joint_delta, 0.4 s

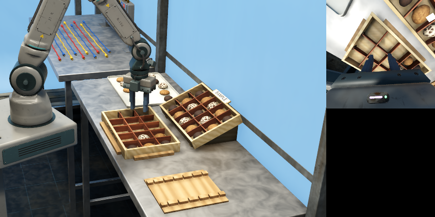R joints 36 17 7 127 -4 35 -51, 391 -195 941, 1 -1 -100, 42 -91 1, 41. Torso joints 523. Base. Camera -678 -1528 1706, 61 68 -41, 76 -65 4

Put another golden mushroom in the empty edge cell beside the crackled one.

R376520521478490505651508 B500500500
